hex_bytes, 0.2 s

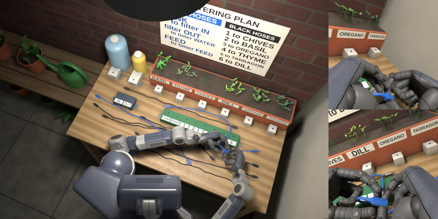R 276 1421 434, -56 56 61, 73 0 68, 2, tips 17 34 106, 18 57 108, 6 45 63, -10 43 56, -22 42 51. L 266 1400 438, 66 46 -59, -69 7 -72, 21, tips 15 -29 125, 24 -64 125, 6 -65 126, -10 -40 66, -21 -39 60. Base. Camera 2372, -1 91 42, 100 2 0

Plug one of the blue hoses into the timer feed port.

800800800800800800FFF8008008008008008008008008008008008008008008007F7803802800800800C8A800800800800800800800800800800800800800800800800800800
